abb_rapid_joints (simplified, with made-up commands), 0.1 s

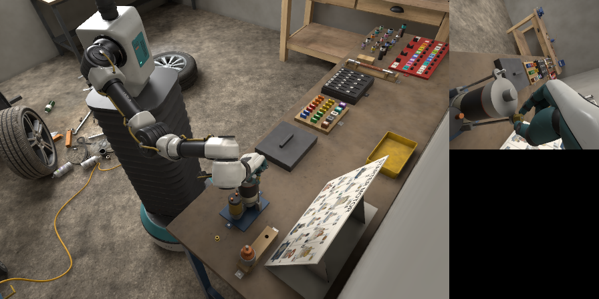R joints 52 31 60 71 -103 -98, 587 -357 203, 37 14 -92, -5 99 13, 3, tips 16 34 124, 16 60 126, 7 45 63, -10 43 56, -22 42 51. Torso joints 441. Base. Camera 705 -924 970, -24 64 -73, 96 26 -10
MoveAbsJ [51.7,30.7,60.2,70.6,-103.0,-98.3], v10, fine, tool0;
g_MoveTo 3.1;
Set_thumb [15.9,34.4,123.9];
Set_index [16.3,60.4,126.0];
Set_middle [6.6,44.6,63.0];
Set_ring [-10.0,43.3,55.5];
Set_little [-21.8,41.7,51.1];
Set_torso [440.7];
Set_base [0.0,0.0,0.0];

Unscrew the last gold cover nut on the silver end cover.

MoveAbsJ [44.7,31.1,72.9,65.9,-94.4,-71.5], v600, fine, tool0;
g_MoveTo 8.2;
Set_thumb [16.5,31.5,123.8];
Set_index [16.3,63.7,126.0];
Set_middle [6.6,44.6,62.8];
Set_ring [-10.1,43.6,55.3];
Set_little [-21.3,41.3,51.8];
Set_base [0.0,0.1,0.0];
